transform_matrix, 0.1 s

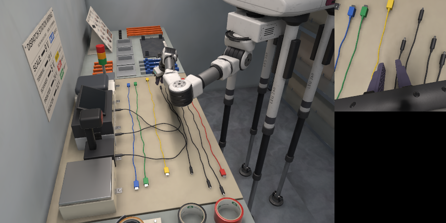R 469 -359 904, 6 -44 -90, -99 -12 0, 23. Base. Camera 1073 865 1649, -38 -72 -57, -88 48 -2
matrix: 0.106 -0.993 0.056 0.469 -0.892 -0.120 -0.437 -0.359 0.440 -0.003 -0.898 0.904; gripper: 0.023
base: 0.000 0.000 0.000

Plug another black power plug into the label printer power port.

matrix: -0.050 -0.999 -0.021 0.446 -0.896 0.054 -0.440 -0.379 0.440 -0.003 -0.898 0.898
